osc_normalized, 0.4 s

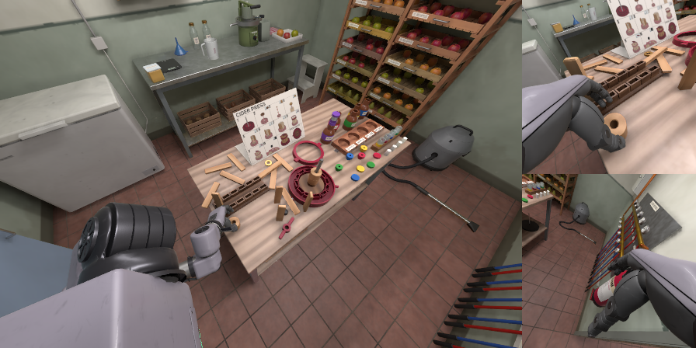R 423 -451 501, 0 0 -100, 100 0 0, 96, tips 15 -12 123, 26 105 124, 5 106 125, -16 106 122, -40 102 103. L 194 369 71, 39 -2 -92, -7 -100 0, 68, tips 15 -5 124, 24 -88 125, 5 -88 126, -11 -40 66, -27 -38 59. Base. Head 65 54. Camera 190 66 789, 24 53 -81, 91 -42 0

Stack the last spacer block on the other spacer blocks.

[0.000, 0.000, 0.000, 0.000, 0.000, 0.000, -1.00, 0.000, 0.000, 0.000, 0.000, 0.000, 0.000, 0.000, 0.000, 0.000, 0.000, 0.000, 0.000, 0.000, 0.000, 0.000, -0.002, -0.001, -0.084, 0.000, 0.000, 0.000, -0.21, -0.001, -0.033, 0.000, 0.000, 0.032, 0.000, 0.000, 0.037, 0.000, 0.000, 0.000, 0.000, 0.000, 0.000, 0.000, 0.000, 0.000, 0.000, 0.000, 0.000]
